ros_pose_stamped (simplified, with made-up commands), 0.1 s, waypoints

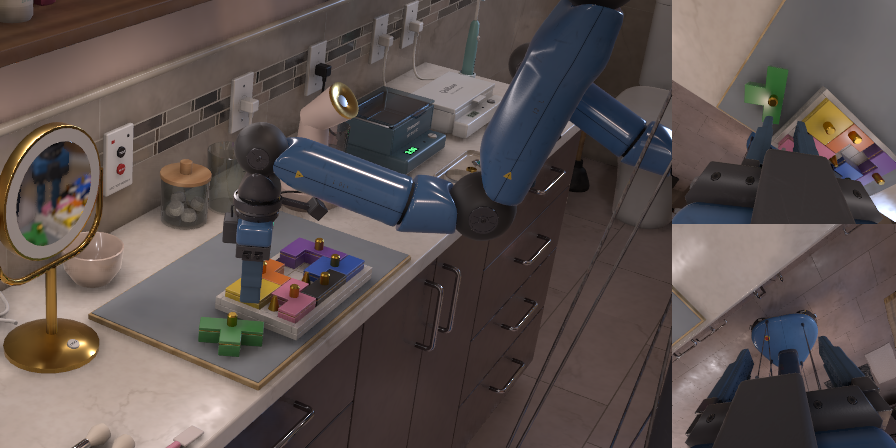R 387 -51 992, 0 0 -100, 0 -100 0, 94. L 356 522 951, 0 0 -100, 79 -61 0, 32. Base. Camera -807 1382 1783, 68 -59 -44, -61 -78 10
right_pose: {position: {x: 0.3870, y: -0.0514, z: 0.9925}, orientation: {x: -1.000, y: 0.001, z: 0.000, w: 0.001}}
right_gripper: {position: 0.0940}
left_pose: {position: {x: 0.3565, y: 0.5220, z: 0.9515}, orientation: {x: 0.898, y: 0.440, z: -0.001, w: 0.002}}
left_gripper: {position: 0.0318}
base: {forward: 0.0000, left: 0.0000, turn_left: 0.000}

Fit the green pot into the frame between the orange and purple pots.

right_pose: {position: {x: 0.3866, y: -0.0516, z: 0.9916}, orientation: {x: -1.000, y: 0.001, z: 0.000, w: 0.001}}
left_pose: {position: {x: 0.3555, y: 0.5406, z: 0.9490}, orientation: {x: 0.883, y: 0.470, z: 0.000, w: 0.001}}
base: {forward: 0.0003, left: 0.0001, turn_left: -0.001}
